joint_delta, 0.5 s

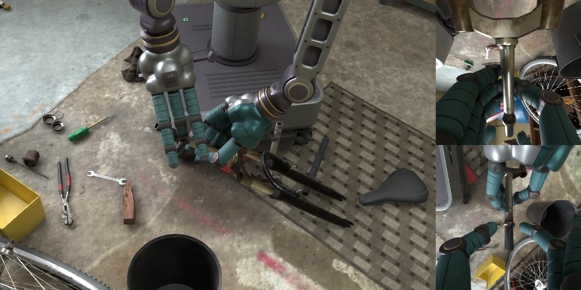R joints 28 63 -1 114 28 -11 -59, 531 -286 488, 14 16 -98, 99 0 14, 51, tips 0 -41 232, 37 155 215, 0 38 235, -37 165 206. L joints -11 101 -12 75 80 33 107, 547 -221 369, -11 -63 -77, 99 -16 -1, 0, tips 0 15 231, 37 -4 232, 0 -7 235, -37 -4 234. Torso joints 20. Camera 1372 -420 1402, -62 18 -76, 20 98 7

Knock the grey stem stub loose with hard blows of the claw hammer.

R510566503439486494506498t500501500i500509492m500500500r500499500 L501496500505501502500501t500484493i500503499m500512495r500509495
